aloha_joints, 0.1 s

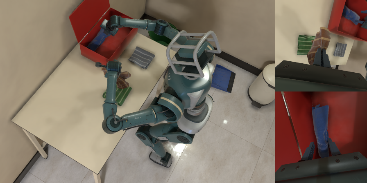R joints 78 16 -64 59 -132 86 122, 682 -153 108, 44 -9 -90, -90 -10 -43, 45. L joints 113 55 -92 116 -73 76 65, 429 147 225, 22 -34 -92, 0 -94 34, 3. Torso joints 310. Base. Camera -70 940 1758, 18 -44 -88, -86 -50 7
[1.968, 0.951, -1.604, 2.017, -1.271, 1.321, 1.127, 0.03, 1.367, 0.286, -1.114, 1.034, -2.298, 1.494, 2.122, 0.41, 0.310, 0.000, 0.000, 0.000]

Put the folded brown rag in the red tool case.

[1.968, 0.951, -1.604, 2.017, -1.271, 1.321, 1.126, 0.00, 1.386, 0.301, -1.105, 1.079, -2.283, 1.540, 2.136, 0.41, 0.310, 0.000, 0.000, 0.000]
